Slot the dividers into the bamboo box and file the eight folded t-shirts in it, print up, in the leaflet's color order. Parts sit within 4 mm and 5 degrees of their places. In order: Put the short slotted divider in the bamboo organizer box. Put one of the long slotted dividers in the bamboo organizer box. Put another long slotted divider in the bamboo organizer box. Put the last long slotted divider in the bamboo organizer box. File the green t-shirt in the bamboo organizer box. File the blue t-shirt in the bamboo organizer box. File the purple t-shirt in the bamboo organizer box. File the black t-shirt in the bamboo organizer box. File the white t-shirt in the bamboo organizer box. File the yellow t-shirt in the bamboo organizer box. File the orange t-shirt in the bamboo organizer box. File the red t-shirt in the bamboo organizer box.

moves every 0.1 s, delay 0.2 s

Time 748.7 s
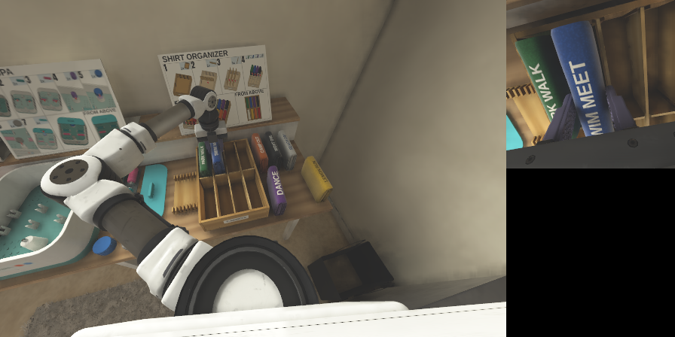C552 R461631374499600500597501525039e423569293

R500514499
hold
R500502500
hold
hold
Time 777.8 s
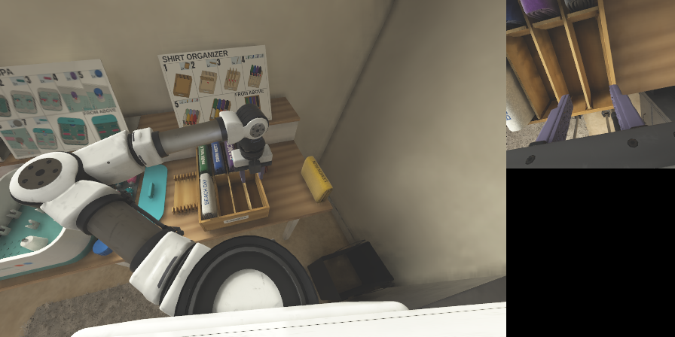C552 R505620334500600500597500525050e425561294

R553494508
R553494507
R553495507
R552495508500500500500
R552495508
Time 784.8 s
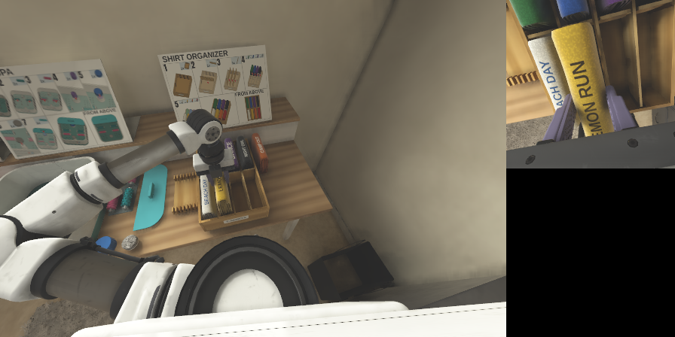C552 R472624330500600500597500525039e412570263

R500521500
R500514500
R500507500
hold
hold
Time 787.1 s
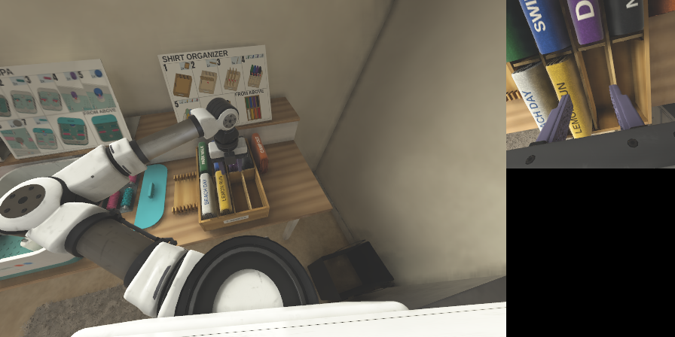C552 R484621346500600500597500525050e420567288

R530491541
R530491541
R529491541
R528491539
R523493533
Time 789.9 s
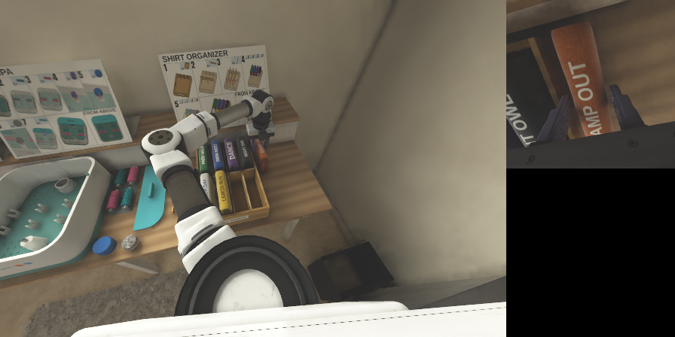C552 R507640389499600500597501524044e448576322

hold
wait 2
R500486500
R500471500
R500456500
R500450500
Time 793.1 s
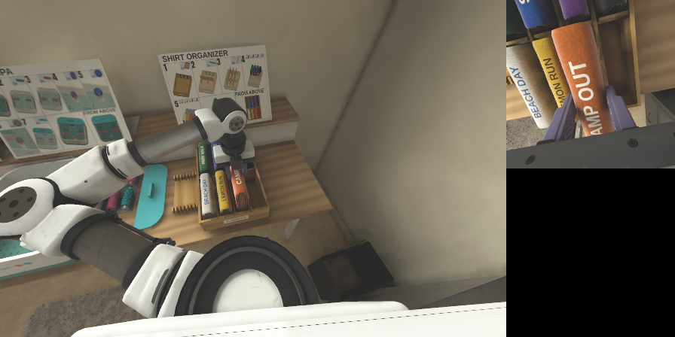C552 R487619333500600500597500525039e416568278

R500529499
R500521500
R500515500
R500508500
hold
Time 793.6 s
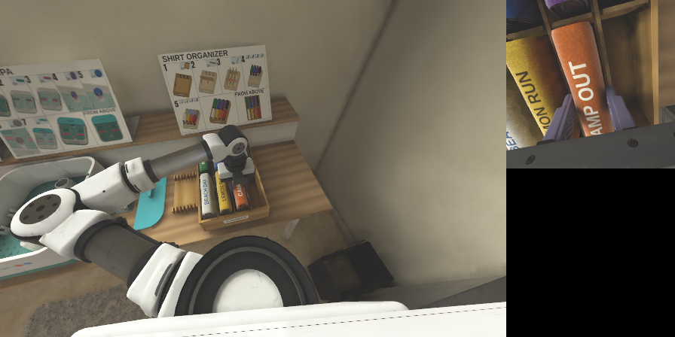C552 R487636333500600500597500525039e415576278

hold
R500502500500500499511
R500501500
hold
R500501500500500500500
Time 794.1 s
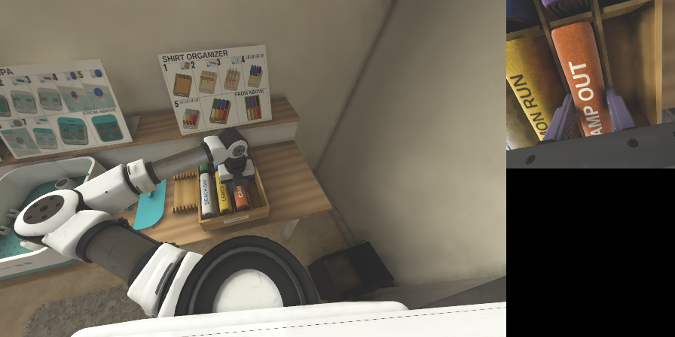C552 R487638334500600500597500525039e415577279

hold
hold
hold
hold
R500486500
R500472500
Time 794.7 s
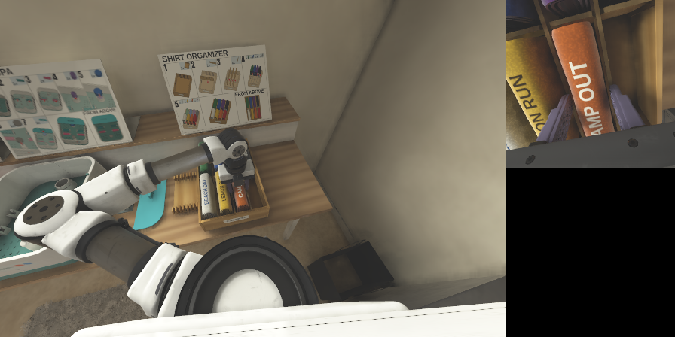C552 R487638333500600500597500525050e415577278

R498459500
R493457501500499500500
R476466504500495500500
R458481507500491500500
R447491509500487500500
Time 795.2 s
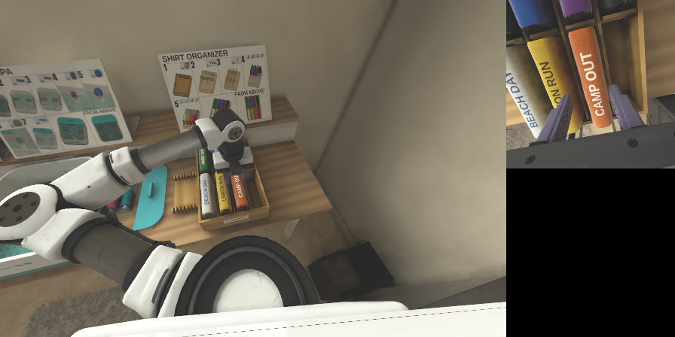C552 R485621334500600501597500526050e415569277

R445495509500484500500
R445497509500482500500
R445497509500480500500
R444497509500479501500
R444497509499478501500
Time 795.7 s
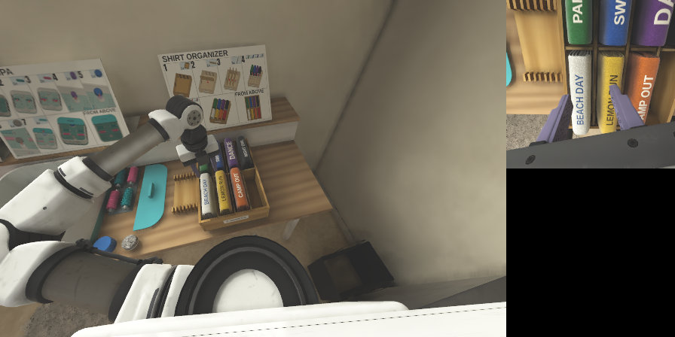C552 R457617338501600501586499551050e412568262

R444497509500478501500
R445497509500478501500
R445497508500478501500
R445497509500478500500e500500501
R444497509500479500500e500502504
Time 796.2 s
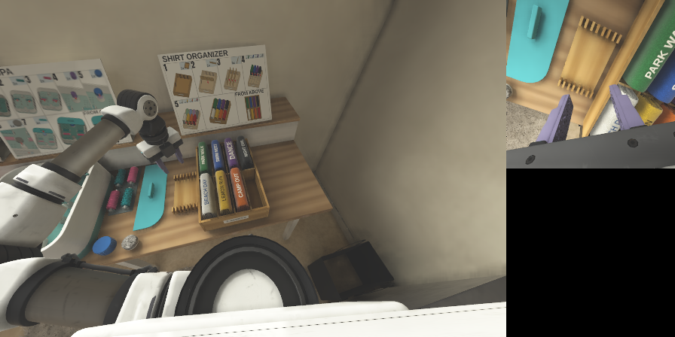C552 R429615342500600500560500580050e411567254

R445497509500481501500
R445497509500483501500
R447497509500485501500
R456497507500489501500
R468498506500493501500
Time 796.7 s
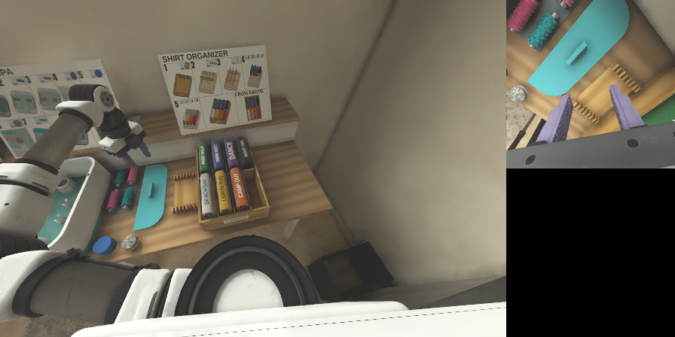C552 R399614346500600500529500596050e411567257

R483499504
R494500502
R499500500
hold
hold
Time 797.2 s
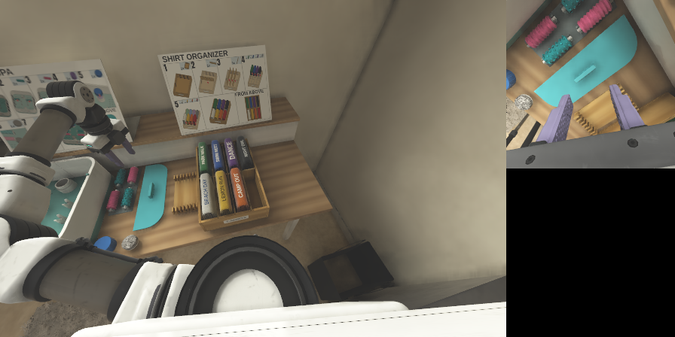C552 R388613348500600500520500598050e412566262

B500503502
B500507505
B500512510
B500517514
B500523518
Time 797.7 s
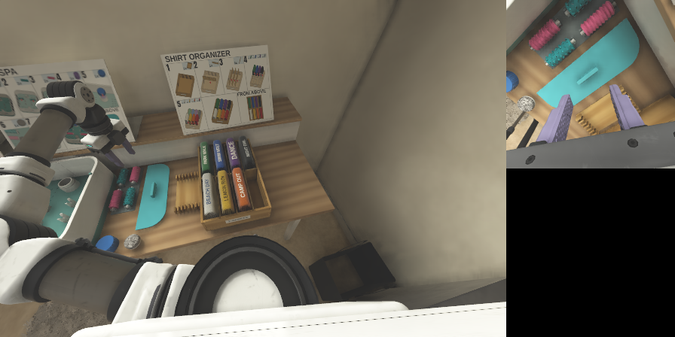C552 R388613348499600500520500598050e413566262

B500527521
B500531524
B500535527
B500538529
B500540532
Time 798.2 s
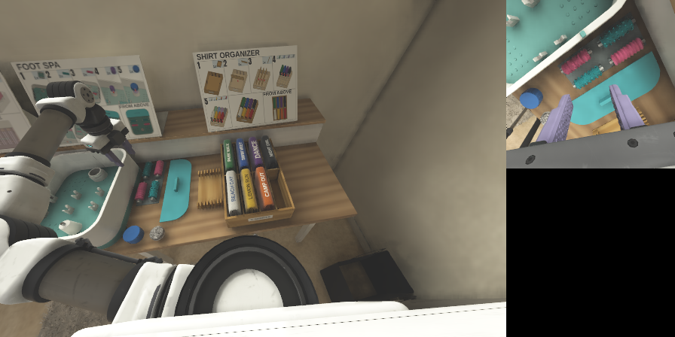C552 R388613348499600500520500598050e414566263

B499542533
B499544534
B499545535
B500545536
B500545535
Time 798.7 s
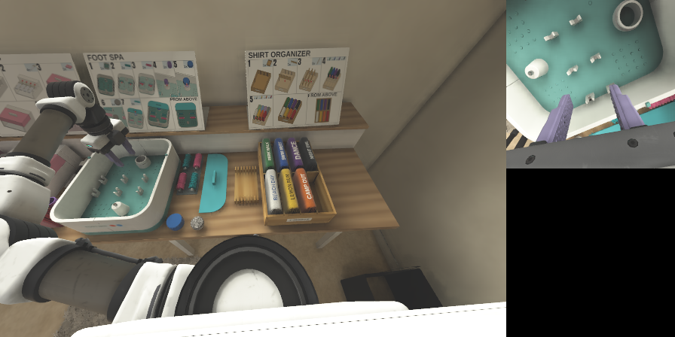C552 R388613348500600500520500598050e415566263

B499544534
B499542533
B499539531
B500536529
B500533526
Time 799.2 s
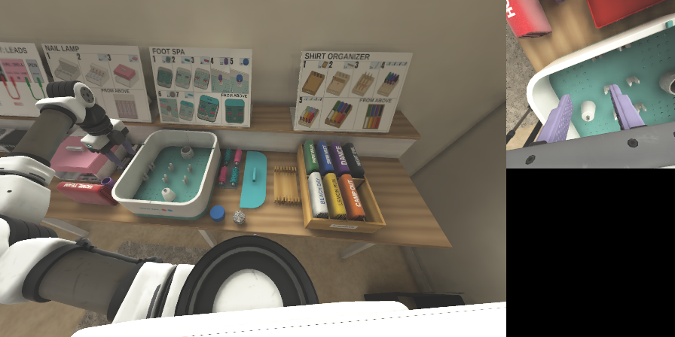C552 R388613348500600500520500598050e412566262

B500530523
B500526520
B500521517
B500516513
B500511508
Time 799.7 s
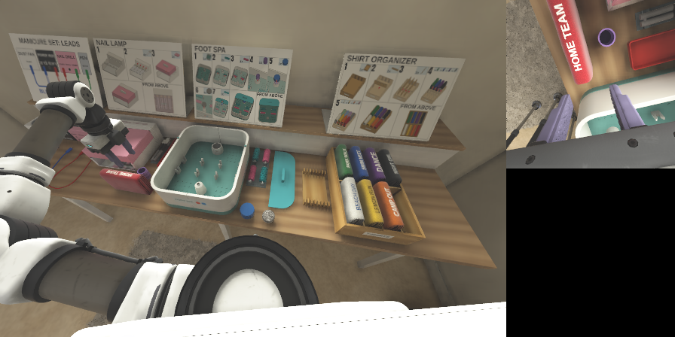C552 R388613348500600500520500598050e412566262

B500506504
hold
hold
hold
hold
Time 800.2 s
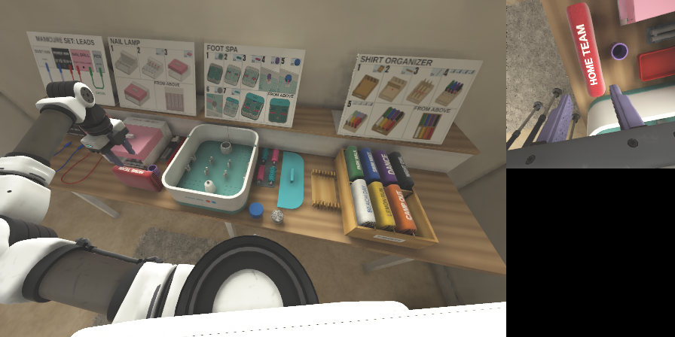C552 R388613348500600500520500598050e412566262

R498502500
R492510502
R485521505
R481532507
R480538507
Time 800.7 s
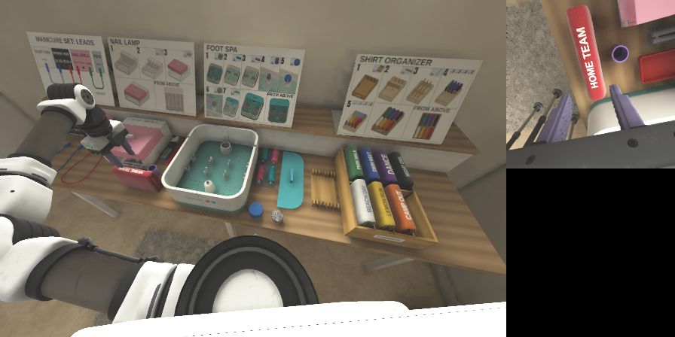C552 R386616348500600500520500598050e412567263

R487539504
R495536502
R499531500
R500525499
R500514500
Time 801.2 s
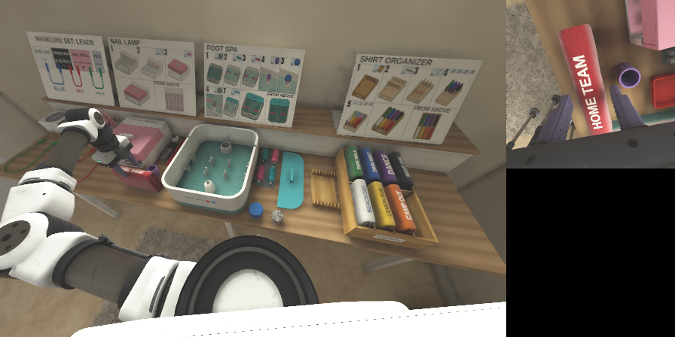C552 R379636350500600500520500598050e412577267

R500505500
hold
hold
R500500500500500500476
hold
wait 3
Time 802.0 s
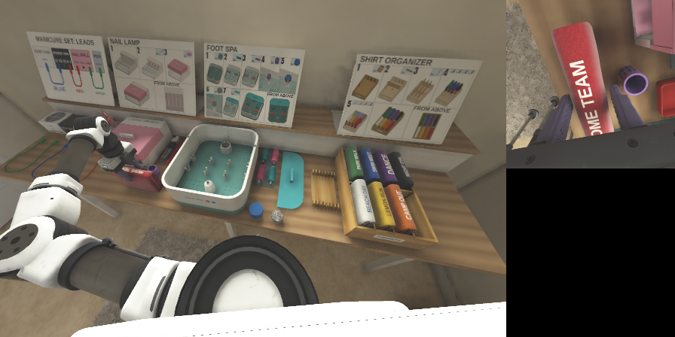C552 R379640350500600500520500598050e412579267

hold
hold
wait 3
R500486500
R500471500
R499457500
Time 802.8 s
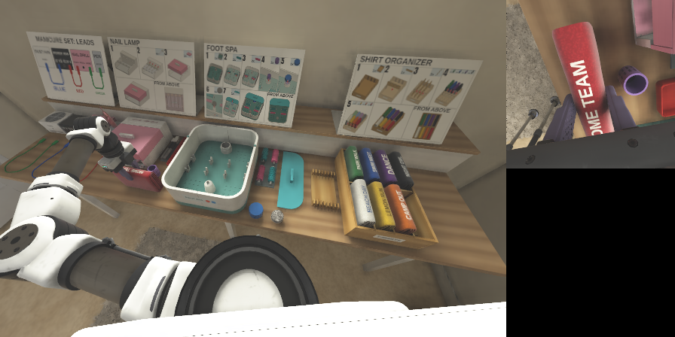C552 R379640350500600500520501598039e412579267

R500452500
R500449500
R500449500
R500449500
R505452500
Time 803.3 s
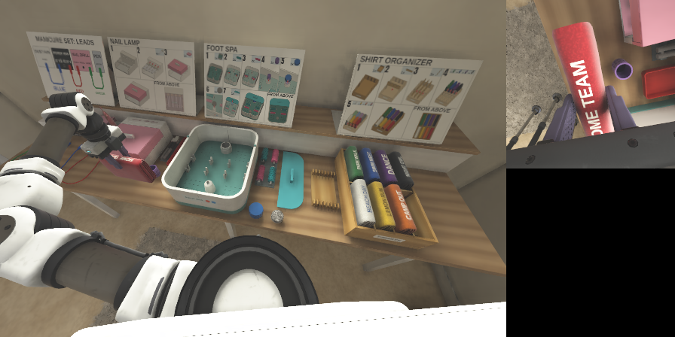C552 R379619350500600500520500598039e413569267

R522465498500503500500
R540480495500507500500
R551492493500510500500
R555498493500511499500
R556500493500513499500
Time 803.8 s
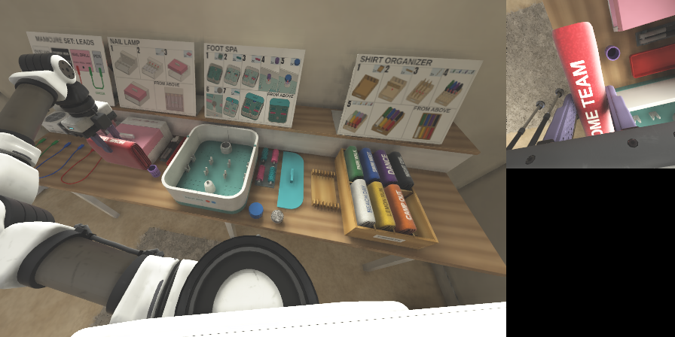C552 R390599349499600500527500596039e414558263

R556501493500515499500e500492488
R557501493500516499500e502487491
R557501493500517499500
R557501494500518499500
R556500494500518499500
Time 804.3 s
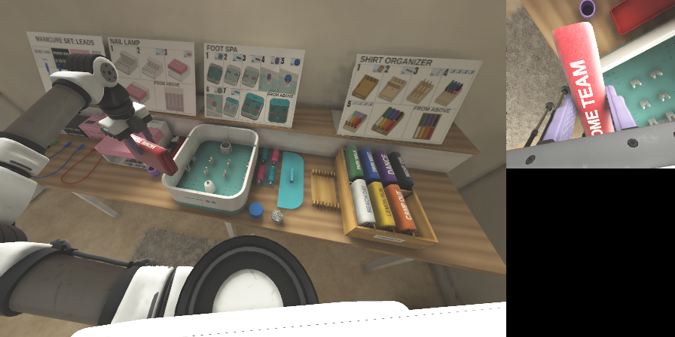C552 R416599346499600500547500588039e413555258

R557501494500518499500
R557500493500519499500
R557501493500519499500
R556500494500518499500
R556501494500517500500
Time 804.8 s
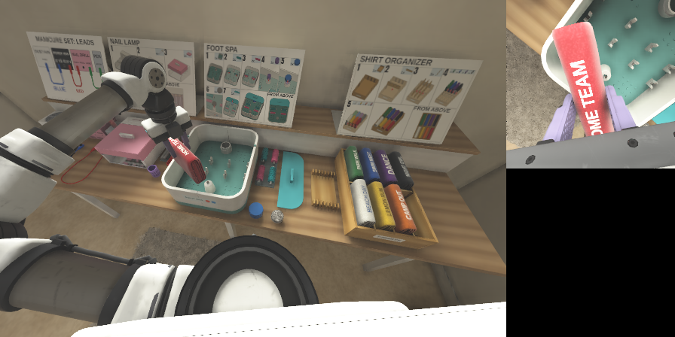C552 R446599343500600501573500568039e414554260

R556500493500517500500
R556500493500516499500
R556500494500514499500
R556500494500513499500
R554500494500512500500
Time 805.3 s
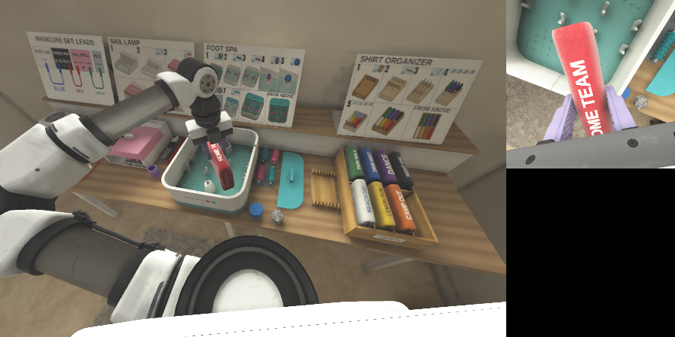C552 R475599340500600501590500543039e417553272

R544500494500509500500e515497531
R533500496500505500500e511500524
R518500498500502499500
hold
hold
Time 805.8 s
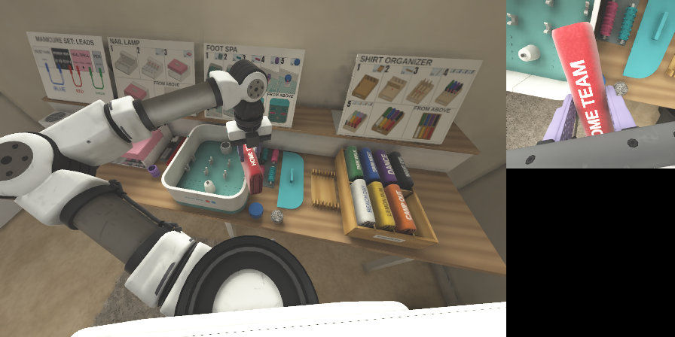C552 R500600338500600501597500525039e425551290

hold
hold
hold
B500497498
B500493495
B500487491
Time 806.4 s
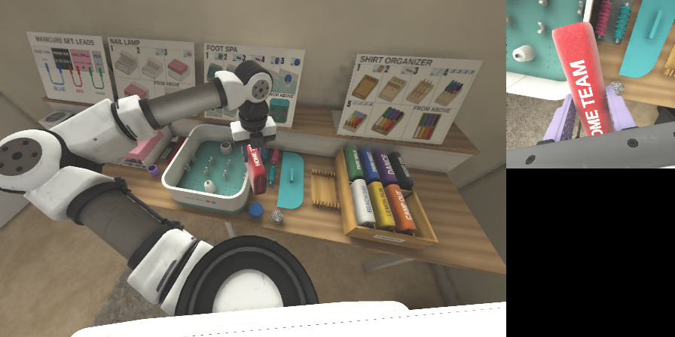C552 R501600338501600501597499525039e425551290

B499482487
B499478483
B499474479
B499469476
B498465474
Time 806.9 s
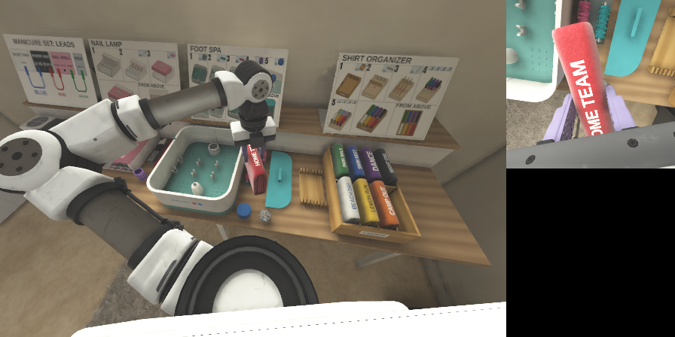C552 R501600338501600501597499525039e423551289

B498462472
B498460470
B498458468
B498456466
B497455466
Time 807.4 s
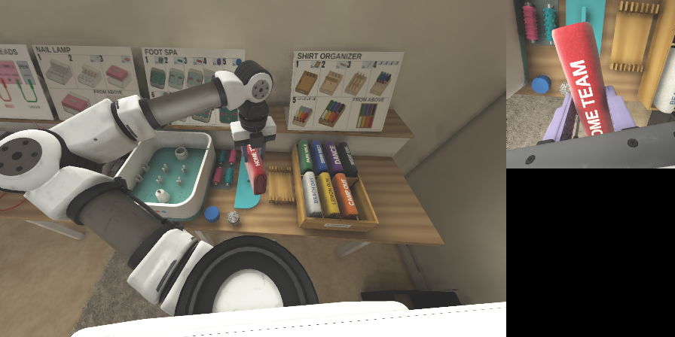C552 R501600338501600501597499525039e422551289

B497455466
B497456466
B498457466
B498458468
B498459469
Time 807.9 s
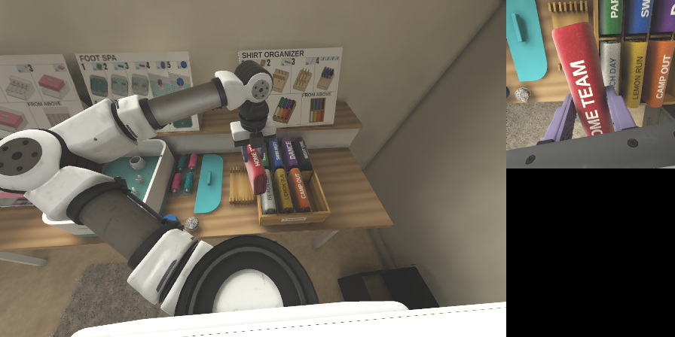C552 R501600338501600501597499525039e421551289

B498462471
B499466474
B499470477
B499473480
B499478483
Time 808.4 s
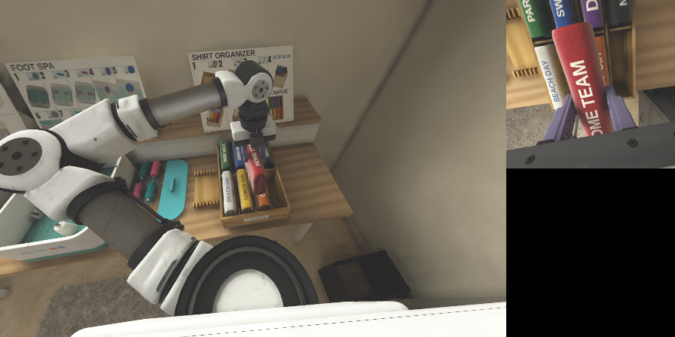C552 R501600338501600501597499525039e422551289

R500499499 B499483487
B499488491
B500493495
hold
hold
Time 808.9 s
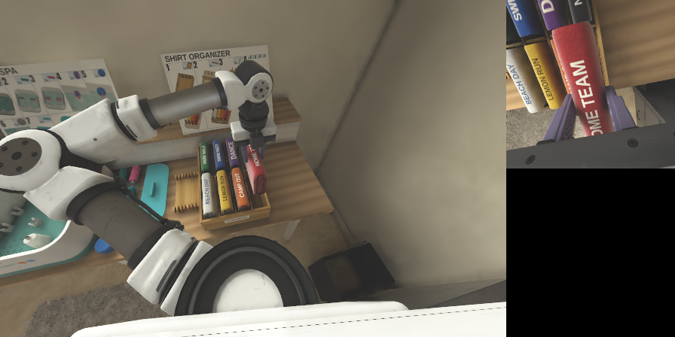C552 R501600337501600501597499525039e424551289

hold
hold
hold
R503508499
R505517499500501500500
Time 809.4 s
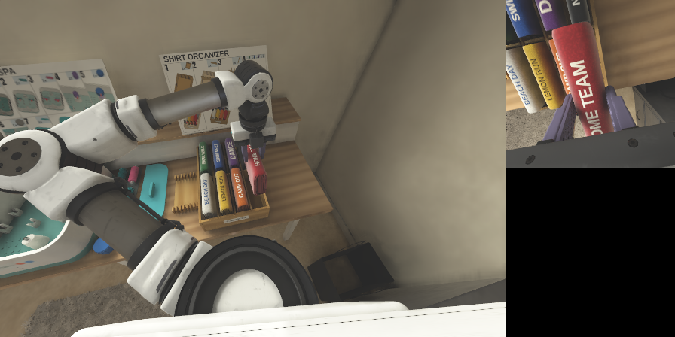C552 R501600337501600501597499525039e425551290

R505524499
R503527500
R501525500
R500520500
R500511499
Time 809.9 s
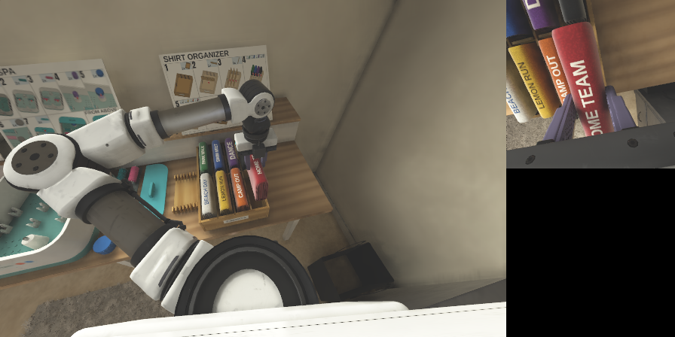C552 R503611337501600501597499525039e424556292

hold
hold
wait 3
R499499500
hold
hold
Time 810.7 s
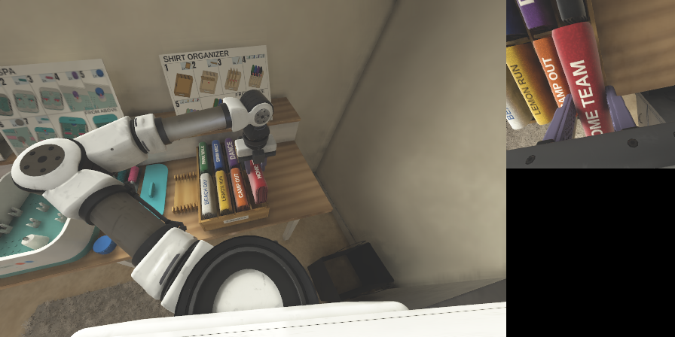C552 R503614337501600501597499525039e424558292

R500500500
hold
R500502500
R498512500
R496524499
R497534499
R499538499
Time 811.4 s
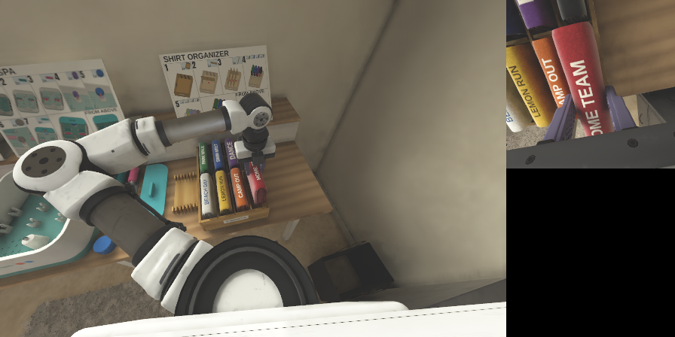C552 R502618337501600501597499525039e424559292

R500536500
R500530500
R500522500
R500515499
R500507499
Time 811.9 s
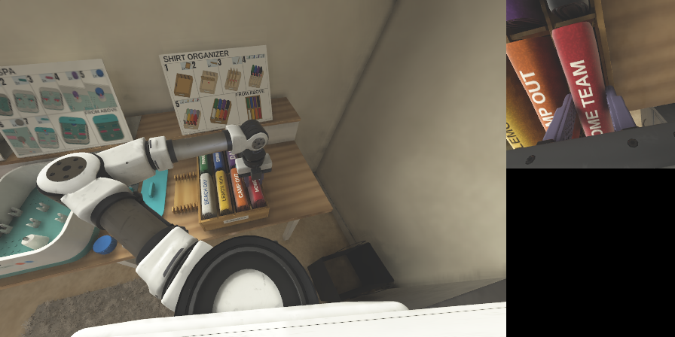C552 R501635337501600500597499525039e423567293

R500502500
hold
hold
R500500500500500500511
R500499500
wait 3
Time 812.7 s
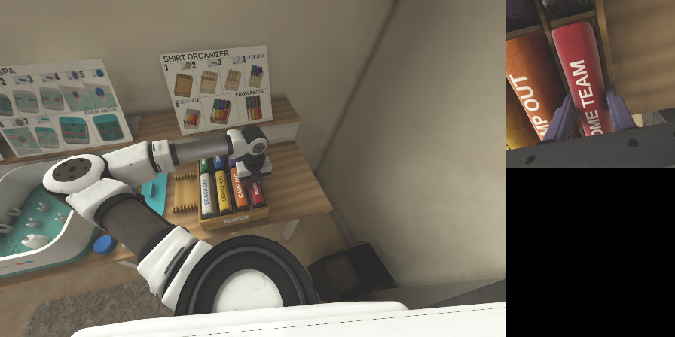C552 R501638337500600501597499525039e423569293

hold
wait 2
R500486500
R501471501
R504458502
R510454505
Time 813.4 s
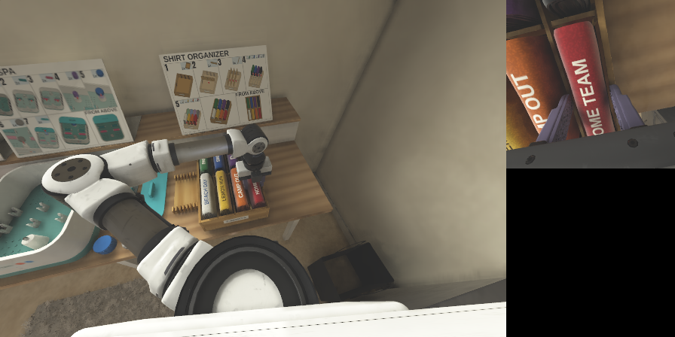C552 R501634337500600501597499525050e423566292

R522457511
R534462516
R541465519
R541467519
R534472516
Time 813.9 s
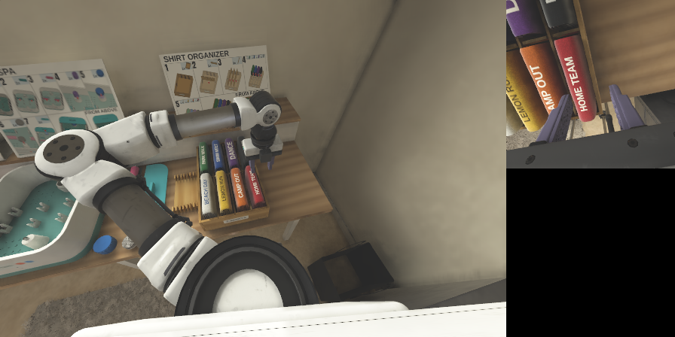C552 R510614341501600501597499525050e429557300

R525480511
R513489506
hold
hold
R500500500
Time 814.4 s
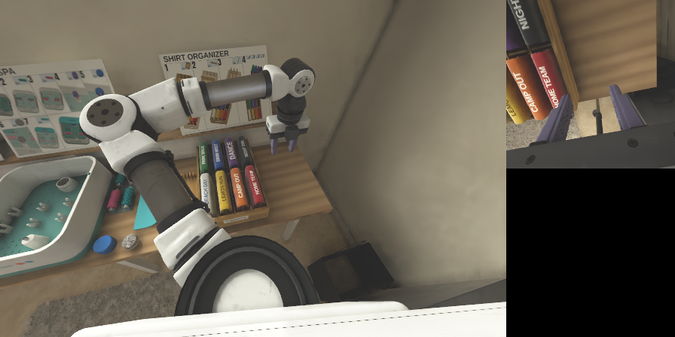C552 R525602348501600500597499525050e442550311

hold
hold
hold
hold
hold
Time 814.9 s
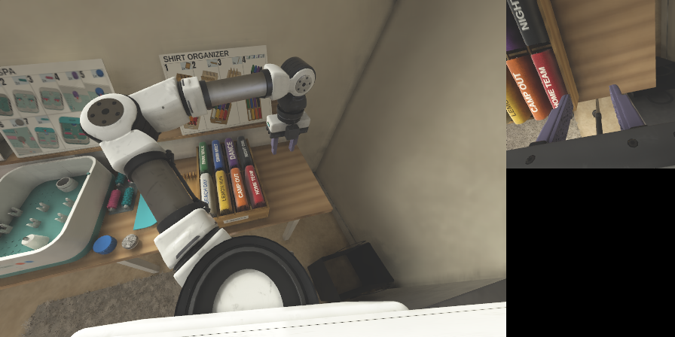C552 R525602348501600501597499525050e443550311

hold
hold
hold
hold
hold
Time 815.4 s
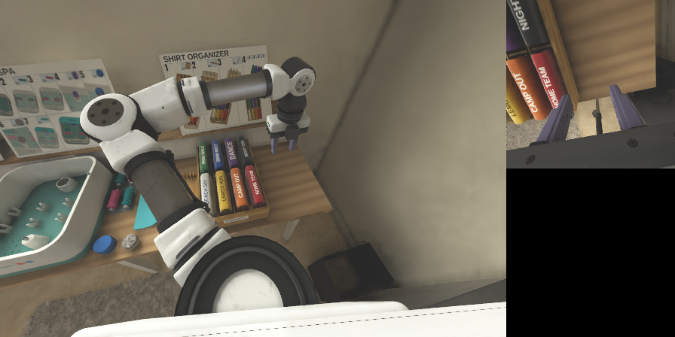C552 R525602348501600501597499525050e443550311

done
